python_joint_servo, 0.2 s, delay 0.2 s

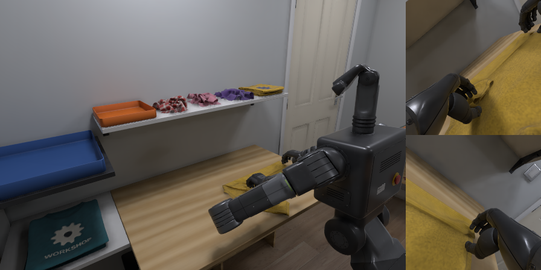R joints 23 52 -44 126 -2 -64 65, 476 -219 814, 39 0 -92, 92 0 39, 29, tips 15 25 124, 21 69 125, 4 69 125, -13 68 122, -28 70 109. L joints 46 50 -83 138 -12 -76 80, 390 109 816, 39 -8 -92, -90 19 -40, 29, tips 15 -25 124, 21 -69 125, 4 -69 125, -13 -68 122, -28 -71 109. Torso joints 249. Base. Camera -326 833 1493, 81 -47 -35, -52 -85 -5
right.servo_j([0.410, 0.900, -0.766, 2.202, -0.036, -1.117, 1.128])
right.gripper.move(0.029)
right.move_thumb(0.015, 0.025, 0.124)
right.move_index(0.021, 0.069, 0.125)
right.move_middle(0.004, 0.069, 0.125)
right.move_ring(-0.013, 0.068, 0.122)
right.move_little(-0.028, 0.070, 0.109)
left.servo_j([0.801, 0.870, -1.449, 2.406, -0.216, -1.334, 1.399])
left.gripper.move(0.029)
left.move_thumb(0.015, -0.025, 0.124)
left.move_index(0.021, -0.069, 0.125)
left.move_middle(0.004, -0.069, 0.125)
left.move_ring(-0.013, -0.068, 0.122)
left.move_little(-0.028, -0.071, 0.109)
torso.move(0.249)
base.move(0.000, 0.000, 0.000)

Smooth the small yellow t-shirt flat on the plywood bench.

right.servo_j([0.478, 0.924, -0.750, 2.268, 0.148, -1.245, 1.068])
right.gripper.move(0.028)
right.move_thumb(0.015, 0.024, 0.124)
right.move_middle(0.004, 0.069, 0.126)
right.move_ring(-0.013, 0.069, 0.122)
left.servo_j([0.861, 0.860, -1.402, 2.469, -0.014, -1.427, 1.342])
left.gripper.move(0.028)
left.move_thumb(0.015, -0.024, 0.124)
left.move_index(0.021, -0.068, 0.125)
